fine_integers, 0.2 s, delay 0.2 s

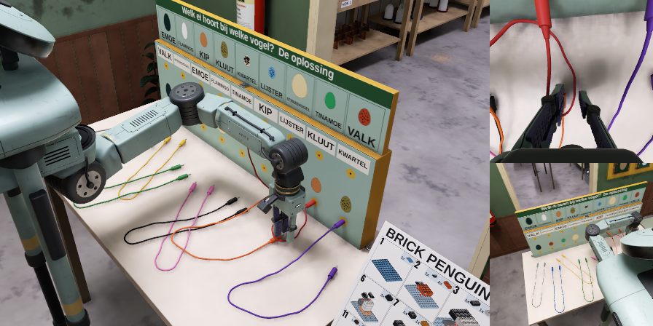R 621 -331 36, 2 0 -100, -7 -100 0, 26. Base. Camera -58 -990 922, 52 63 -58, 77 -64 0
62117,-33083,3582,31389,-1106,386,2579,0,0,0

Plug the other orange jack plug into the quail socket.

59140,-31119,3620,31412,-1097,315,2578,21,-6,3
